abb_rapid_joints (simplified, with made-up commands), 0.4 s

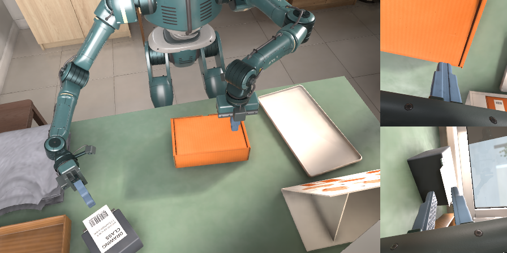R joints 31 44 -20 61 121 -36 11, 658 -395 821, 87 46 -21, 18 11 98, 24. L joints 90 16 -86 71 89 -94 50, 541 63 900, 0 0 -100, 9 100 0, 0. Torso joints 307. Base. Camera 1078 -139 1617, -62 8 -78, 18 98 -5
T_ROB_R: MoveAbsJ [30.8,43.8,-19.7,60.9,121.1,-35.7,10.7], v10, fine, tool0;
T_ROB_R: g_MoveTo 23.9;
T_ROB_L: MoveAbsJ [90.5,16.3,-85.8,71.4,89.1,-94.4,50.0], v10, fine, tool0;
T_ROB_L: g_MoveTo 0.0;
Set_torso [306.6];
Set_base [0.0,0.0,0.0];

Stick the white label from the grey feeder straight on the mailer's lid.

T_ROB_R: MoveAbsJ [36.5,39.3,-21.6,54.1,119.0,-36.6,9.2], v80, fine, tool0;
Set_base [-0.2,-0.1,0.0];
